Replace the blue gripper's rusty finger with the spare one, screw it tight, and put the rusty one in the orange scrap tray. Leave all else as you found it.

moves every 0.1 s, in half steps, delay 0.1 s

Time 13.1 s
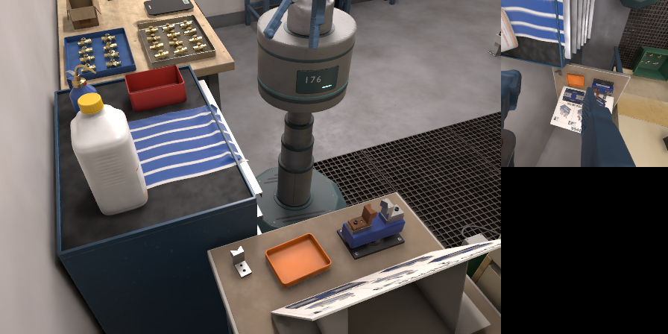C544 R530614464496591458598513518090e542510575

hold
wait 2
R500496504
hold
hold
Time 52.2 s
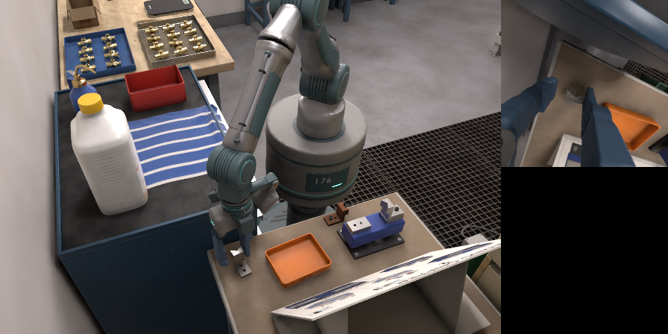C544 R491705388506599489587500550045e522587465

hold
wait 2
R501496503500498500460
R501496503500498500460
R501498503500500500460
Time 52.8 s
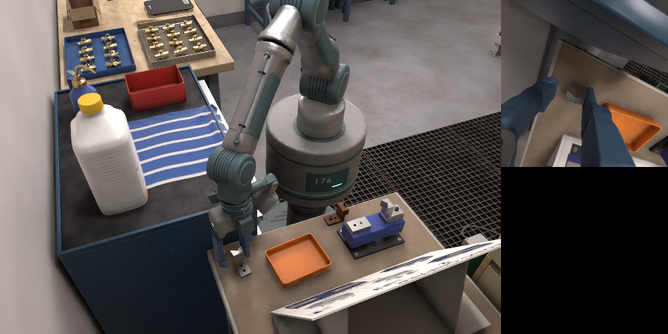C544 R491705387507599490586500550036e522588465

R501498503500500500464
hold
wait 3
R502492504
R502486504
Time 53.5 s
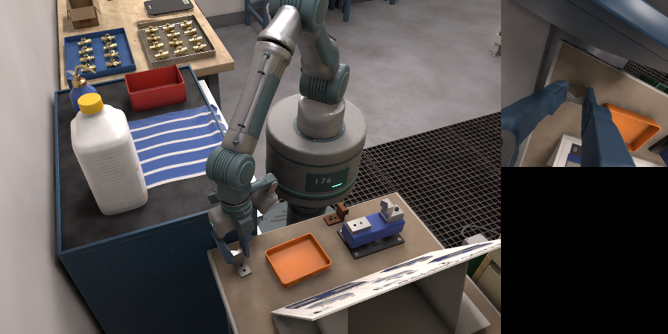C544 R491705388507599490586499550028e522588465

R502476501499500502500
R502470501
R502470501
R501472503
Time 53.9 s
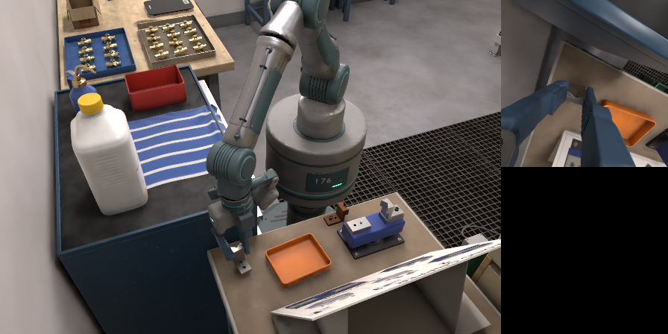C544 R491701388506599489586500550028e523586467

R501458503
R503438502500502500500
R510418503500506500500
R520414505500512500500
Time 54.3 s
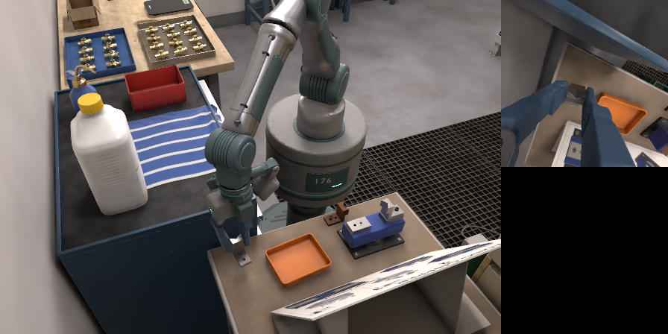C544 R491690388506599489587500549028e525583471

R541430509503526499500
R564452511504540500500
R586474513504556500500
R602486517503566499500
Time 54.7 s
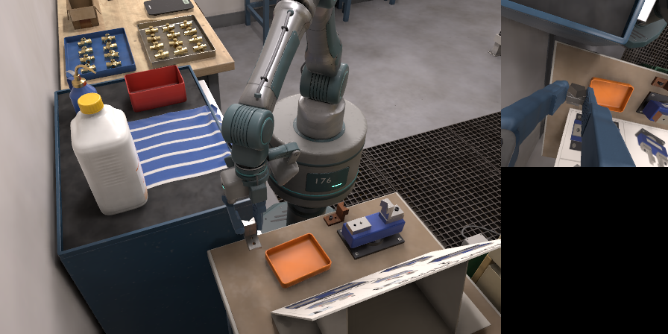C544 R503680389503600491597499524028e533578477

R609494518502570499500
R611496518502572500500
R610498518502572500500
R610498518500572500500
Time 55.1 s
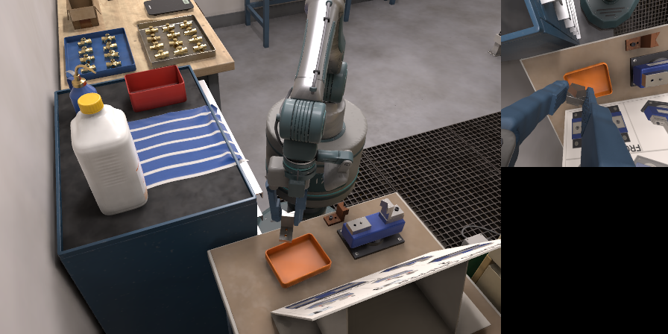C544 R522679392498600492598500480028e540575482

R609496519498572499500
R610496518497574499500
R611496518497574499500
R608498517496570501500
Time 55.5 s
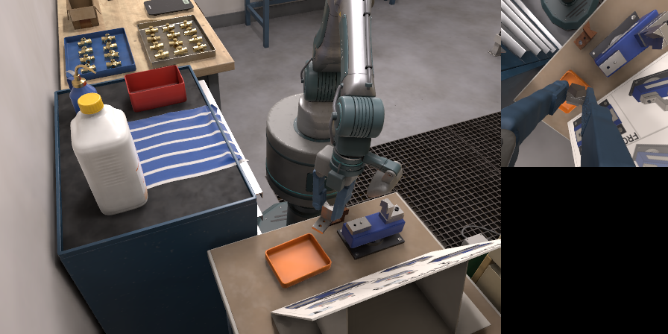C544 R545679396493600494575501434028e549573486

R595502514496562501500
R576504513497552500500
R550506510498534499500
R528506507498520499500
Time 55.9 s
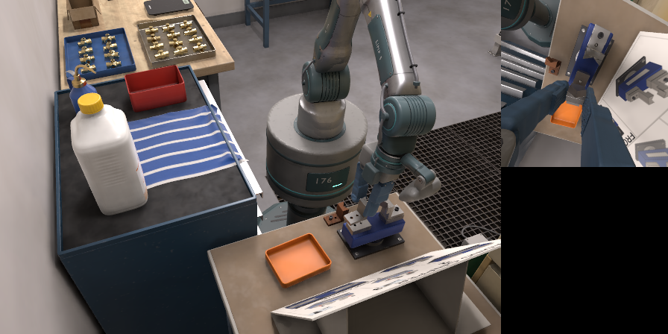C544 R563680399489599495542500409028e555573486

R511502505
hold
hold
hold
hold
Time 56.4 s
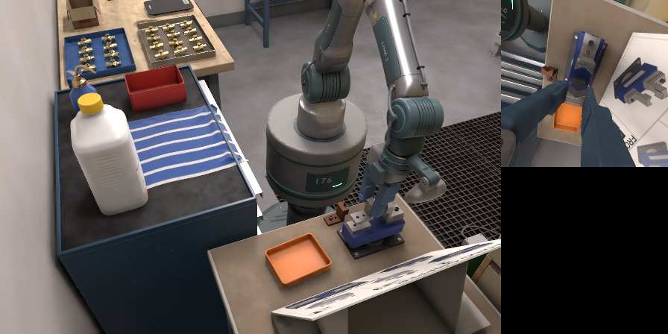C544 R565681399489599495537499407028e556573486

hold
R497498501
hold
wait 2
R501502503
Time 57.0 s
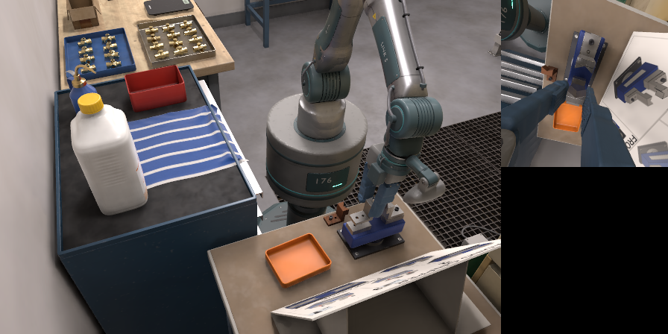C544 R565681399489599495537499407028e556573485

R500510504502502501500
R500516504
R499516502
R499512502
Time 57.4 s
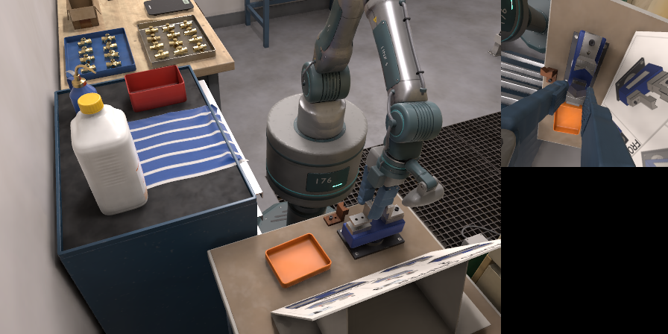C544 R565684399489599496536500407028e556574484

R499510502
R501506503
R501504503
hold
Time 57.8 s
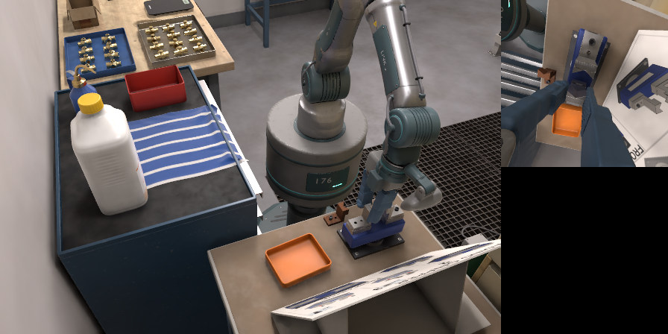C544 R565687399489599496536500407028e557574483

hold
R501500503500500500515
R501500503500500500505
hold
R499498502
hold
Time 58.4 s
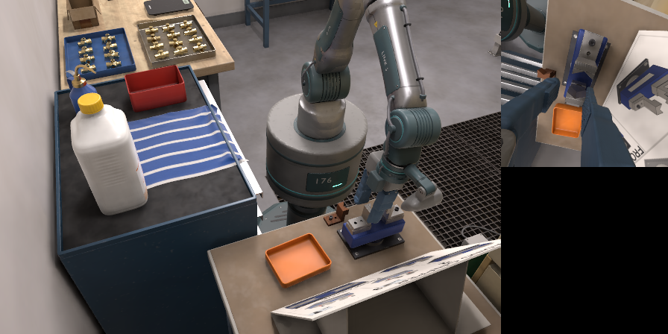C544 R565687399489599496536500407033e557574483

hold
R499496502
R500492500
R501484498
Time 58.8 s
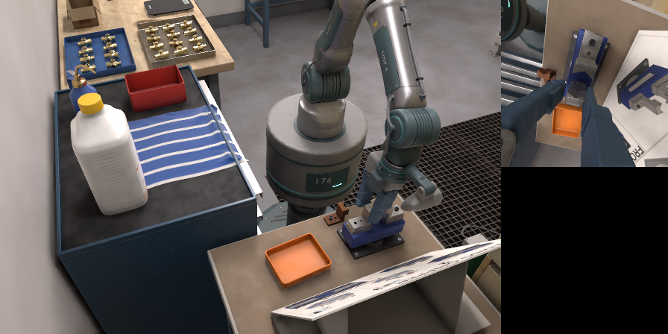C544 R565687399489599496536500407033e557574483

R501474498
R501464498
R498458499501502498500
R494460504504502491500
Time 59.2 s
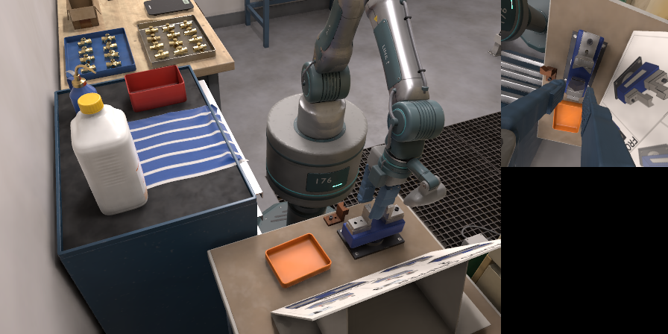C544 R565680398489599496536500407033e556573485

R488466508507500481500
R484478515510498472500
R478488519516500463500
R474494522519500456500
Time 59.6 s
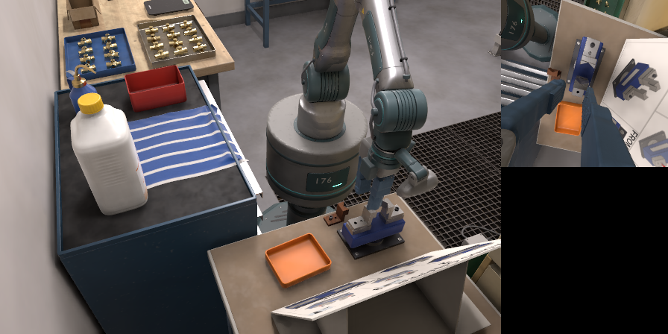C544 R563676400504600501536500407033e553573486

R473496522518500451500
R474496524518500451500
R474496524518500453500
R474494524518500453500
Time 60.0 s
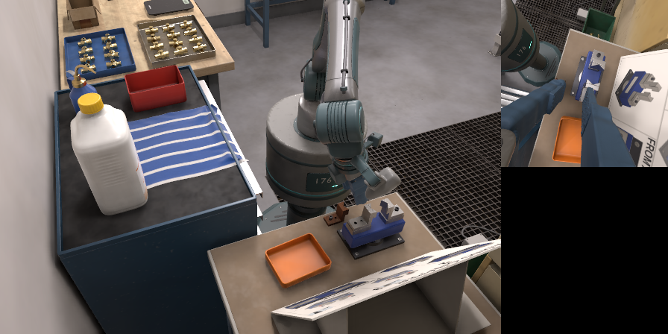C544 R557675404536592514536500407033e546574482

R472494524518498451500
R471500525520498452500
R472510523521500452500
R473524524519500452500
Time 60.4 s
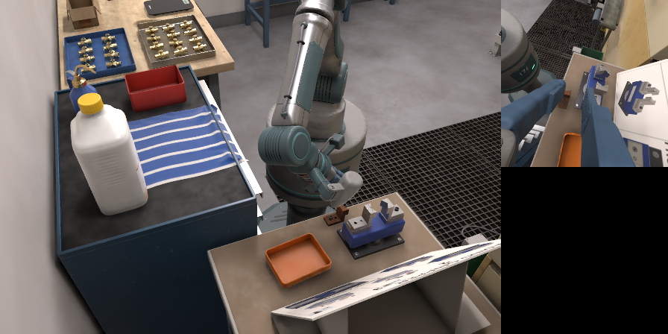C544 R551675409567569526536500407033e533582470

R472538524518500451500
R473550524517498455500
R480558522516498459500
R494558519514500467500
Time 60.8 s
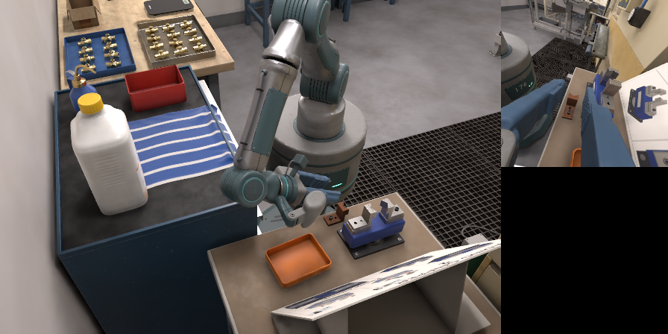C544 R545685413585541533537500407033e520595456

R508554517510500478500
R500544520512500498500
R518530509
R513516506500500500500
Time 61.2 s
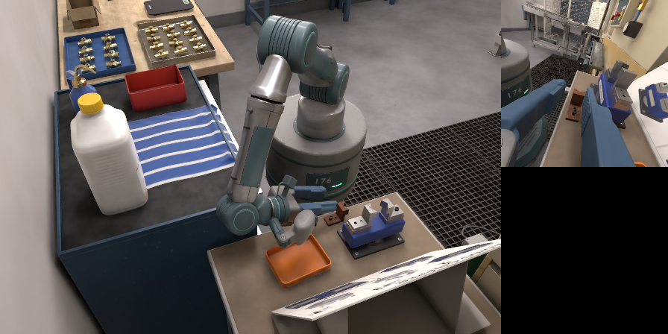C544 R547694415589529535536501407033e516604450

R505506503
hold
hold
hold
